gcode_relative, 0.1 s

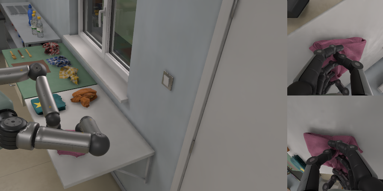R 509 -137 809, 26 34 -90, -68 -60 -42, 2, tips 0 -6 142, 23 -9 141, 0 13 147, -23 3 147. L 432 -51 808, 37 21 -90, 68 60 42, 0, tips 0 4 141, 23 11 140, 0 -13 148, -23 11 141. Base. Camera -295 -1128 2049, 67 49 -55, 65 -75 12

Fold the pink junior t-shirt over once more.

T1 G91 G1 X-0.3 Y-0.3 Z-1.2 A0.0 B0.0 C0.0 S0.0
T1 M100 (thumb) 0.0 -4.9 3.4
T1 M100 (index) 0.0 5.3 2.7
T1 M100 (middle) 0.0 4.0 0.9
T1 M100 (ring) 0.0 4.6 2.5
T2 M100 (thumb) 0.0 4.5 3.0
T2 M100 (index) 0.0 -4.4 2.3
T2 M100 (middle) 0.0 -4.7 2.1
T2 M100 (ring) 0.0 -5.7 2.3
